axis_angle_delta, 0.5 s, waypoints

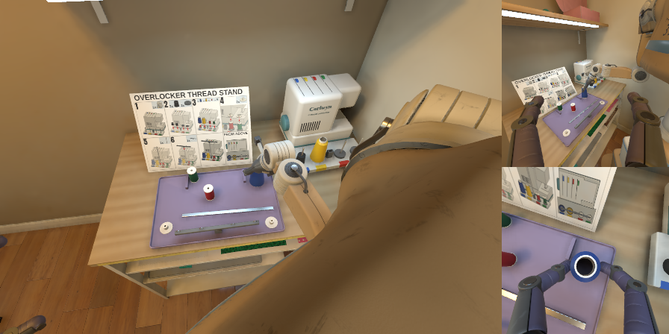R 374 -436 88, 46 -20 -87, -41 -91 0, 39, tips 0 -28 146, 0 27 146. L 346 112 392, 1 -99 -13, -100 -1 -2, 126, tips 0 75 146, 0 -74 147. Base. Head -48 52. Camera 65 -55 724, 41 -46 -79, -74 -67 0

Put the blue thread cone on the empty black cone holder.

right position: -0.3 -0.6 1.6; rotation: -0.28 -0.43 -0.86 0.5; gripper: 2.4; thumb: 0.0 1.3 -0.4; index: 0.0 -2.0 -0.6
left position: 0.0 0.0 0.0; rotation: 0.20 -0.98 0.01 0.1
base: 0.0 0.0 0.0
